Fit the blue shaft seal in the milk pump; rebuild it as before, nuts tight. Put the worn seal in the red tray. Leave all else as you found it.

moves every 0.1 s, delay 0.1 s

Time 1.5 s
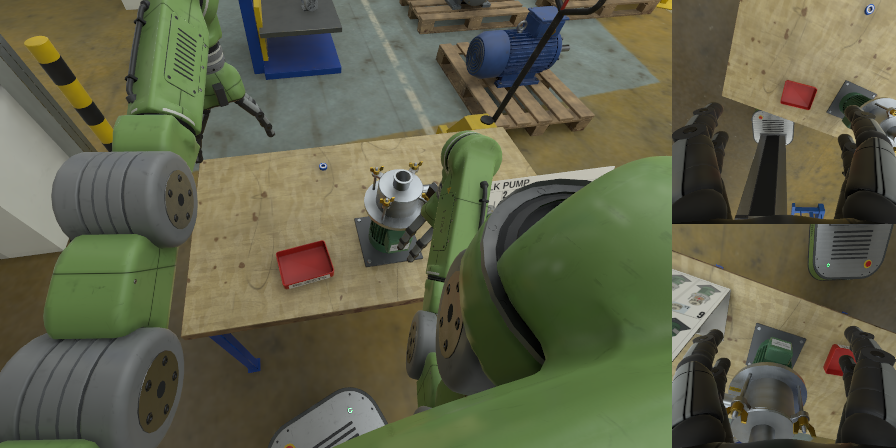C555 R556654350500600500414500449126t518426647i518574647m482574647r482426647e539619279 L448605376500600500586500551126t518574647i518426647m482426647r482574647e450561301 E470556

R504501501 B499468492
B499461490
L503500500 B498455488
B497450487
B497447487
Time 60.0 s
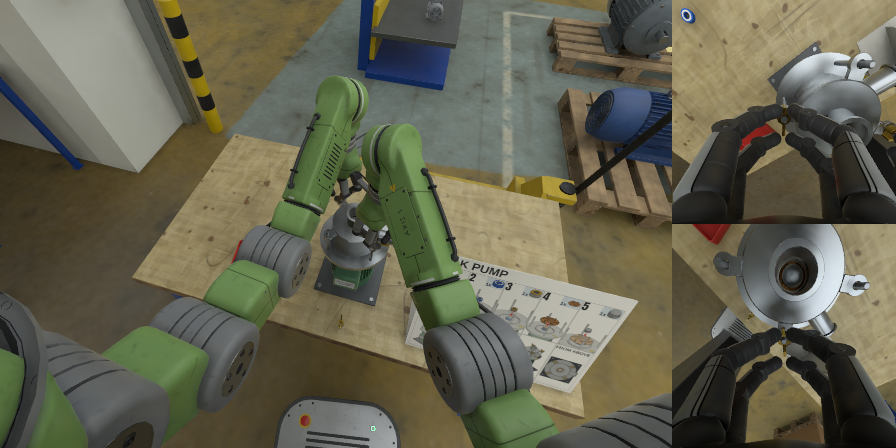C556 R521646344500600500583500556006t519490646i518511647m482510646r482489646e542603272 L502648378500600500560500420005t519511647i518490646m482489646r482510646e475610310 E506556

R499499499500562500500 L500497499500548500500m500496500
R500499498500562500500m500502500r500498500 L500499498500559500500i500498501
R500500498500562500500t500499500 L499499498500561500500
R500500498500561500500e500502503 L500499498500562500500e500494501
R499499499500561500500e500496501 L500499498500562500500e501497502
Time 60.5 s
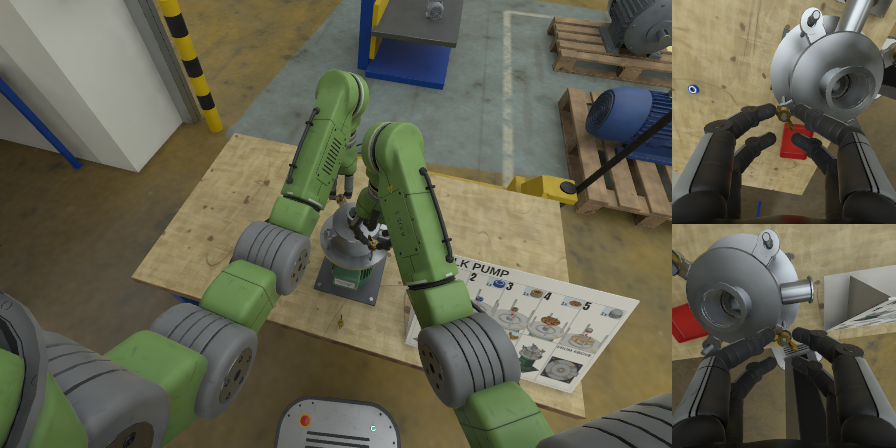C556 R521646344500600500587500451017t519484646i518517647m482516646r482483646e541607273 L502646378500600500485500401017t519517647i518483647m482483646r482517646e475607309 E506556

R500499499500562500500 L500499499500562500500
R500500499500562500500m500501500 L499500499500562500500
R500499499500562500500 L499499499500562500500
R499499499500562500500 L500499499500562500500
R499499499500562500500 L500499498500562500500
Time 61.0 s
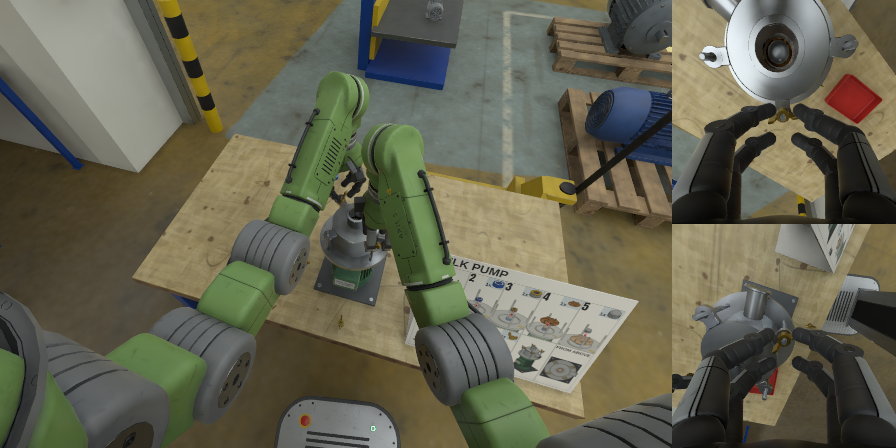C556 R521647344500600500494500400018t519483646i518517647m482517646r482483646e541610274 L502647378500600500404500471017t519517647i518483647m482483646r482517646e475605308 E506556

R500500498500561500500 L500499498500562500500
R500500498500561500500 L500498499501561500500
R500499499500562500500 L499499498500561500500
R500499499500562500500 L499499498500562500500
R500499499500562500500 L500499499500562500500
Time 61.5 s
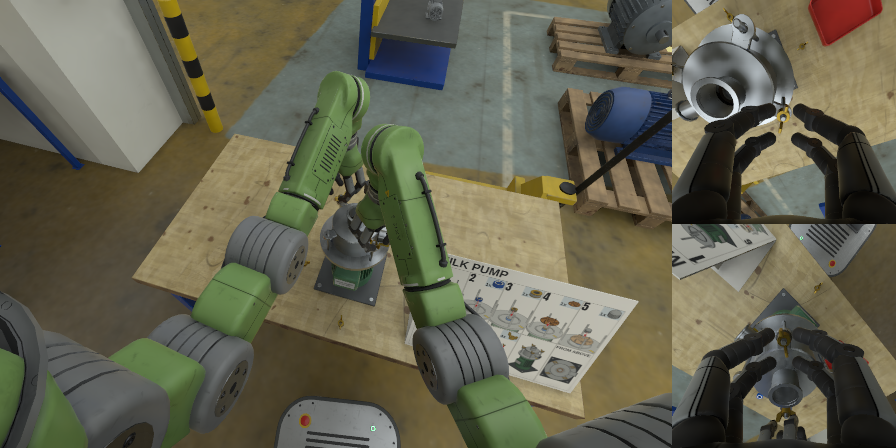C556 R521647344500600500407500462018t519483646i518517647m482517646r482483646e541612275 L502647378499600500432500573017t519517647i518483647m482483646r482517646e475601307 E506556

R500500499500562500500 L500500499500562500500
R500499499500562500500 L500499499500562500500
R500499499500562500500 L499499499500562499500
R500499499500561500500 L499499499500561499500
R499500498500561500500 L500499498501561500500
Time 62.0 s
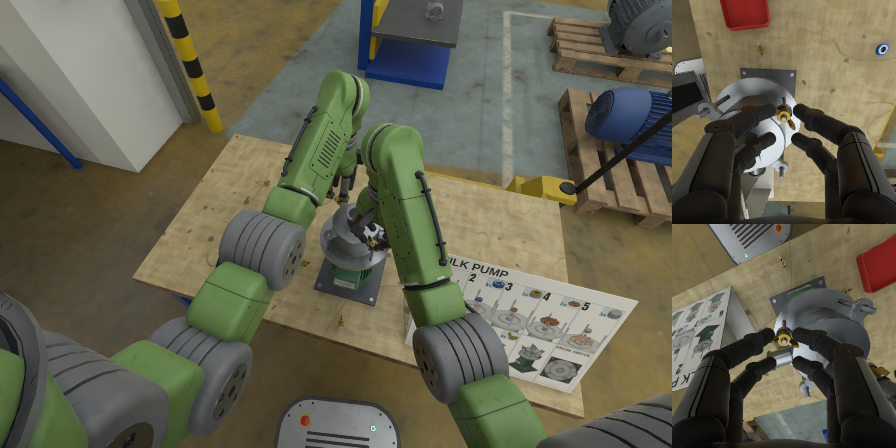C556 R521647344500600500426500567018t519483646i518517647m482517646r482483646e541612275 L502647378500600500537500593017t519517647i518483647m482483646r482517646e474596306 E506556

R499499498500562500500 L500498498501562500500
R500499499500562500500 L500499498500562500500e500495501
R501499499501562500500 L499499499500562500500e500500503
R500500499501562500500e501494498 L500500499500562500500e500503502
R500499499500558500500 L500499499500562500500
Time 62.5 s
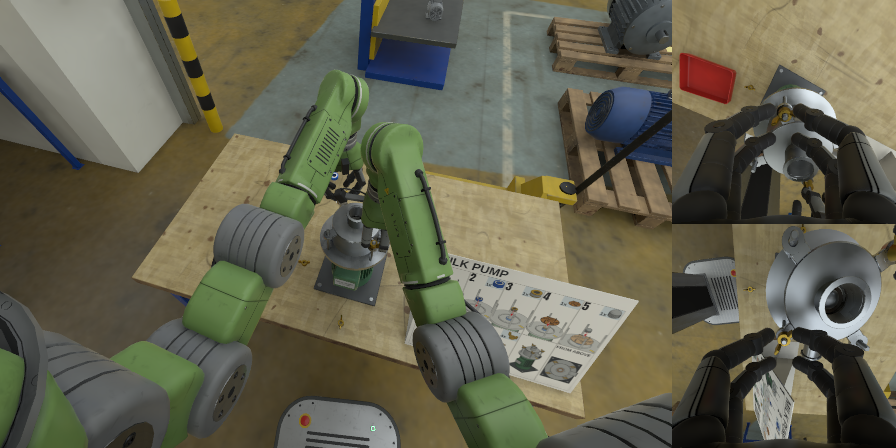C556 R521646344500600500528500596018t519483646i518517647m482517646r482483646e541611275 L502647378500600500600500507017t519517647i518483647m482483646r482517646e474592306 E506556

R500499499500537500500 L500499499500562500500e500496501
L499500498500557499500
R500499499501502500500 L500498499500537499500
hold
R499499498500500500500
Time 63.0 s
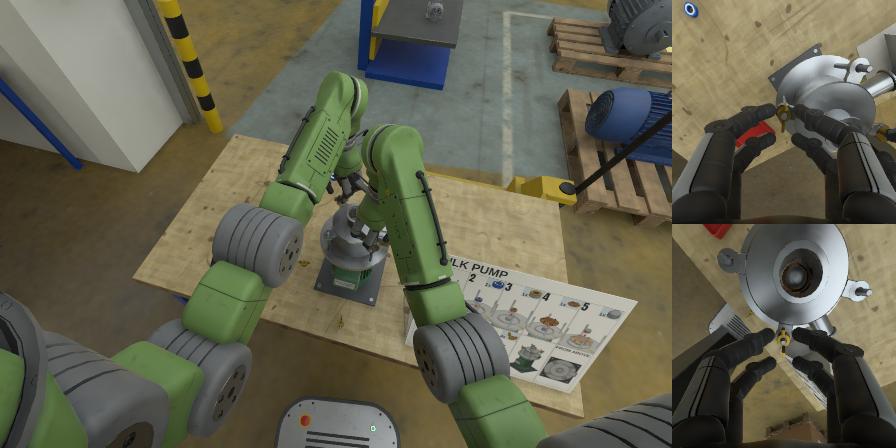C556 R521647344500600500574500567018t519483646i518517647m482517646r482483646e541612274 L502647378500600500562499421017t519517647i518483647m482483646r482517646e474592306 E506556

hold
R500500499
hold
hold
Rt500502500i500497500m500498500r500502500 L499508499t500497500i500503500m500502500r500498500
R500500498t500504500i500495500m500496500r500505500 L499515499500499500500t500495500i500506500m500504500r500496500
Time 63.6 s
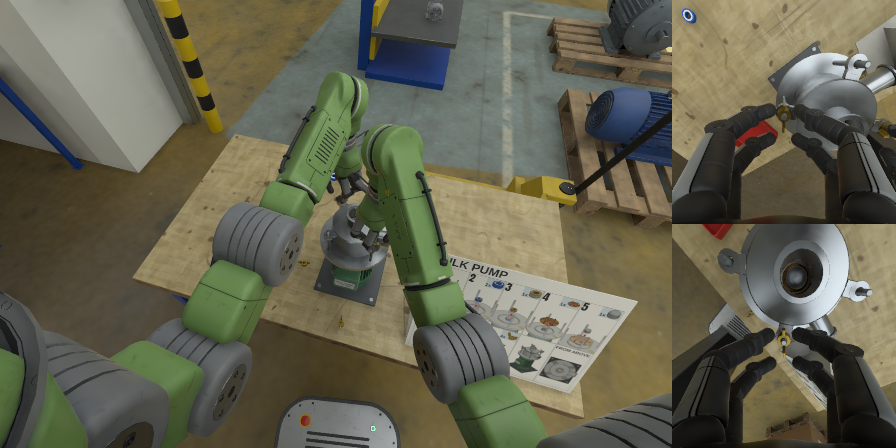C556 R521647344500600500574500567018t519483646i518517647m482517646r482483646e541612275 L502647378500600500560499420017t519517647i518483647m482483646r482517646e474592306 E506556

R500508498t500504500i500495500m500496500 L499513498t500495500r500495500
R500515499500499500500t500504500i500494500m500496500r500505500 Lt500495500i500506500m500504500r500495500
R500512499t500504500i500494500m500496500r500505500 Lt500495500i500506500m500504500r500495500
Rt500504500i500494500m500496500r500505500 L500499499501496500500t500495500i500506500m500504500r500495500
Rt500504500i500494499m500495500r500505500 L500499499500476500500t500500499i500505499m500504500r500495500
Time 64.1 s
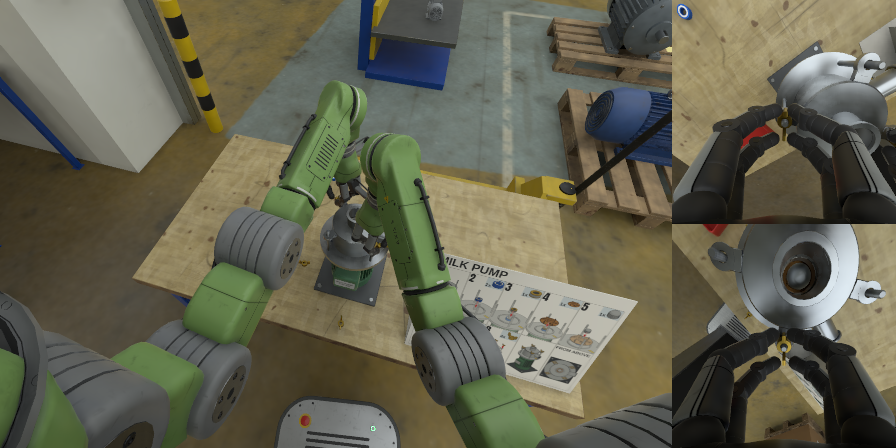C556 R521652344500600500574500568006t519489646i518510647m482512646r482489647e541615274 L502652378500600499561499421003t519510647i518491647m482488646r482511647e474594306 E506556

R500499499500496500500t500504500i500499499m500495500r500501500 L499499499500454500500i500502499m500504500r500495500
R500500499500475500500t499500500m500495500 L499500499500441500500t500496498i500504498m500502499r500498499
R500500499500453500500t500502499i500494498m500498499r500505498 L500500499500438500500t500490497i500509496m500507497r500494497
R499499499500442500500t500505498i500487495m500494497r500513495 L500499499500438501500t500486495i500513494m500512494r500489494
R499499499500439500500t500509496i500482493m500488494r500517493 L499499499500438501500t500486494i500516492m500514493r500486493
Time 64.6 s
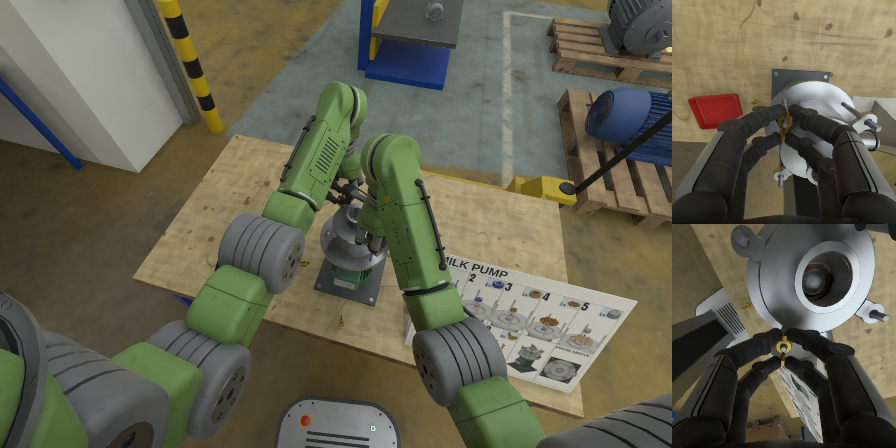C556 R521652344500600500547500588002t518492646i518510647m482507647r482489647e541614274 L502652378501600500599499486000t519511647i518494646m482491646r482507646e474598306 E506556

R499499499500438500500t500510495i500483492m500486492r500516492 L499499499500438500500m500513494
R499499499500438500500r500515493 L499499499500438500500t500488495r500487494
R499499498500438500500m500486493 L499499499500438500500
R500499498500438501500 L498499499500438500500
R500499498500438501500 L498499499500438500500
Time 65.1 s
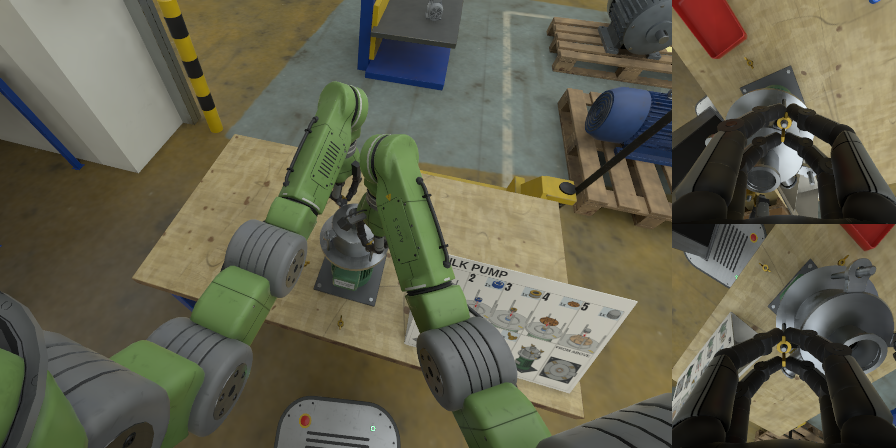C556 R521652344500600500442500581000t518493646i518508647m482507646r482492647e541609272 L502652378500600500555500583000t519509647i518495646m482491646r482506646e474603307 E506556

R500499498500438500500e500494499 L498499499500438500500
R500499498501438499500e499499502 L498499499500438500500e500505503
R500499498500438500500e499502503 L498499499500438500500e500499502
R500499498500438500500 L498499499500438500500
R500499498500438500500 L498499499500438500500
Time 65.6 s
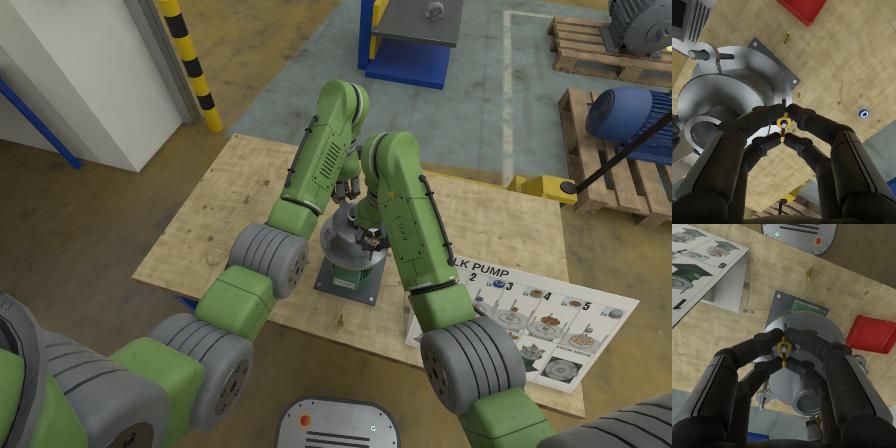C556 R521651344500600500402500482000t518493646i518508647m482507646r482492647e542606271 L502651378500600500449500586000t519509647i518494646m482491646r482506646e474606307 E506556

R500499498500439500500 L498499499499438500500
R500499498500439500500 L498499498499438500500
R500499499501438500500 L498499498500438500500
R500499499501438500500 L499499498500438500500m500515493r500489495
R500498498501438500500 L499499498500438500500
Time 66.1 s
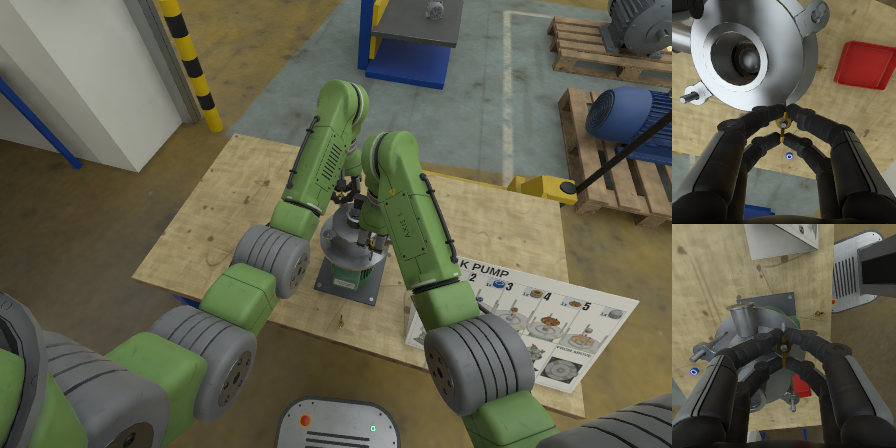C556 R521651344499600499473499404000t518493646i518508647m482507646r482492647e542601270 L502651378500600500400500492000t519509647i518494646m482491646r482506646e475609308 E506556

R500499499500438500500 L499499498500438500500
R500499499500438500500 L499499498500438500500
R500498499501438500500 L499499498500438500500
R500499499501438500500 L499499498500438500500
R500499499500438500500 L499499498500438500500
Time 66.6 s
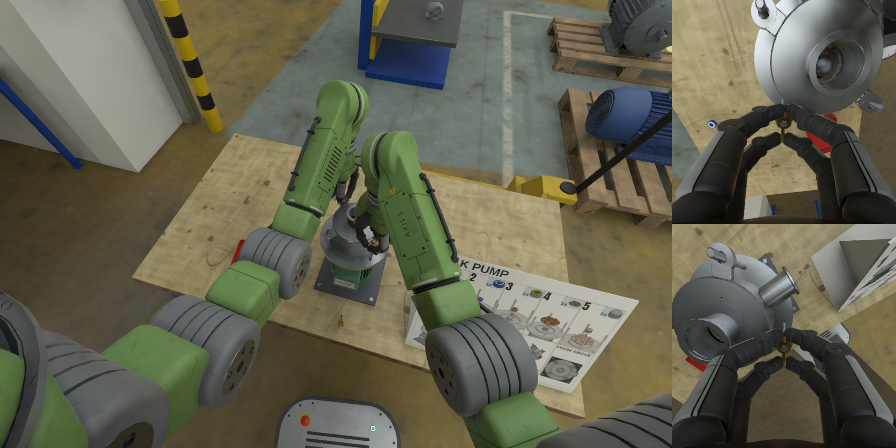C556 R521651344500600500575500434000t518493646i518508647m482507646r482492647e542600270 L502651378500600500465500406000t519509647i518494646m482491646r482506646e475613309 E506556

R500499499500438500500 L499499499500438500500
R500499499500438500500e499520506 L499499499500442500500e500500502
R500499499500438500500e499518506 L499499499500463500500
R500499499500442500500 L499499499500486500500
R500499499500462500500
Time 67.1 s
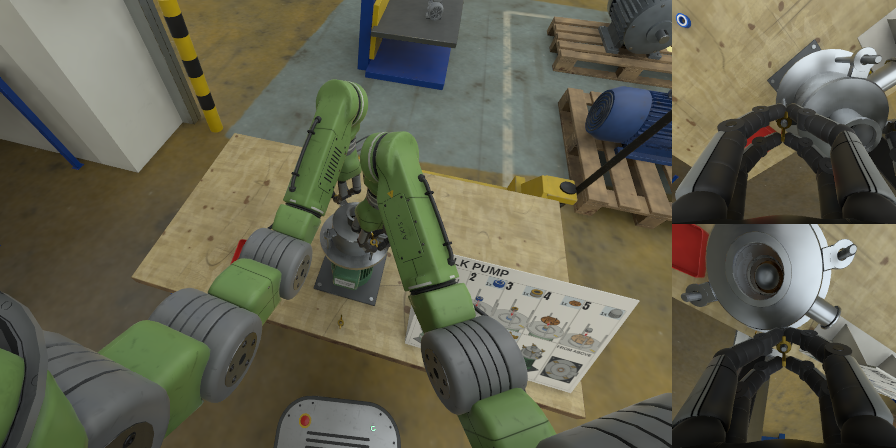C556 R521650344500600500592500539000t518493646i518508647m482507646r482492647e542605271 L502650378500600500558500419000t519509647i518494646m482491646r482506646e475614310 E506556

hold
hold
hold
R499498499t500505498i500491496m500493497r500507497 L500498499t500494497i500508496m500507497r500494497
R499496499t500501500i500499500m500499500r500501500 L500497499t499500500i500501500m500500501r500499500
R500493499t500499500i500501500m500501500r500499500e499501504 L499493499t500501500i500499500m500499500r500501500
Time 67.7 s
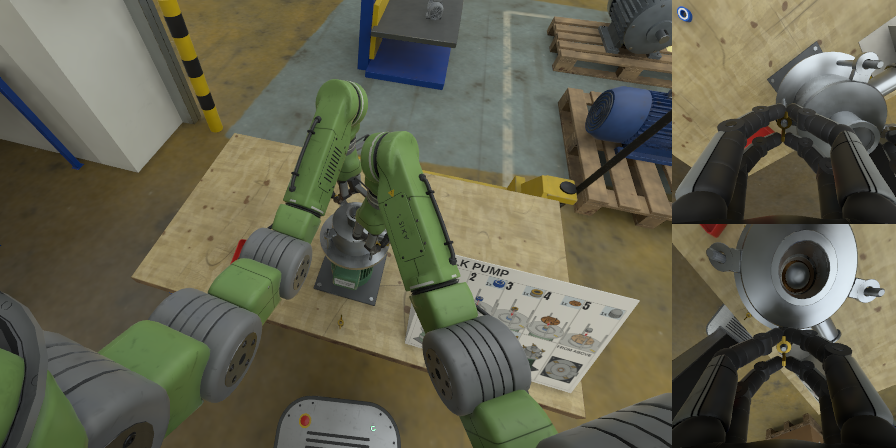C556 R521650344500600500575500567000t519493646i518508647m482507646r482492647e542603271 L502650378500600500560500420000t519509647i518494646m482491646r482507646e475614310 E506556

R500490499t500498500i500501500m500501500r500499500e499501504 L499490499t500501500i500498500m500498500r500501500
R500489499t500498499i500502499m500502499r500498499e499496504 L500488498t500502499i500498499m500498499r500501499e500496502
R500491498500504500500t500498499i500503499m500503499r500498499 L500489498500504500500t500502499i500497499m500497499r500502499
R500494498500525500500t500494500i500508500m500507500r500493500 L500493498500523500500t500506500i500491500m500493500r500508500
R500497499500547500500t500494501i500507500m500507501 L499497499500545500500t500505500m500494501
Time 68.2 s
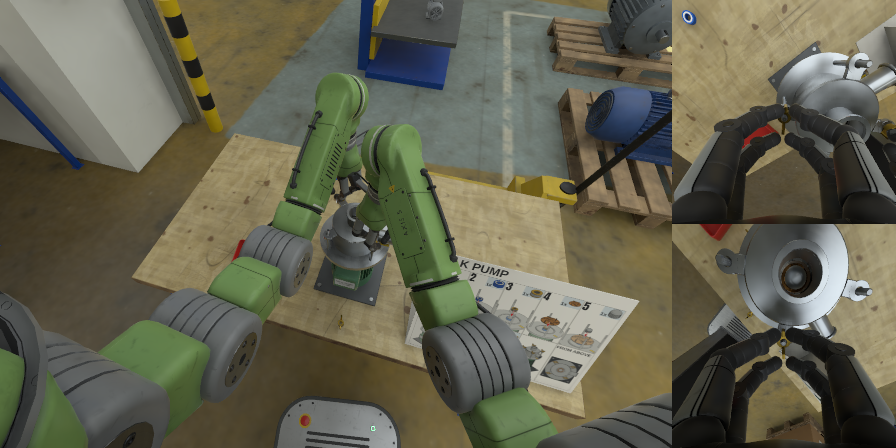C556 R521646344500600500576500565005t519490646i518510647m482510646r482489647e542603272 L502646378500600500558500419005t518513647i518492646m482489646r482509646e476612311 E506556

R499500499500559500500r500495500 L499500499500557500500t500503500i500493501m500496501
R499500499500562500500 L500500498500559500500
R499499499500562500500t500499500 L500499498500558500500
R500499499500562500500 L500499498500558500500
R500499499500561500500 L499498499500559500500
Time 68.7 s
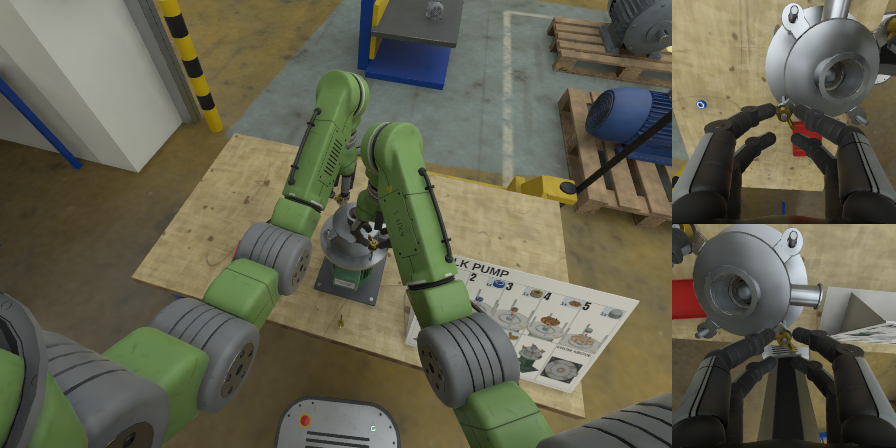C556 R521646344500600500596500472018t519484647i518517647m482516647r482483647e541607273 L502646378500600500468500405018t518517647i518483647m482483646r482516647e475609310 E506556

R500500498500561500500 L499499498500559500500
R500499499500562500500 L500499499500559500500
R500500499500562500500 L500500498500558500500
R500500499500562500500 L500499499500559500500
R500499498500561500500 L499499498500559500500
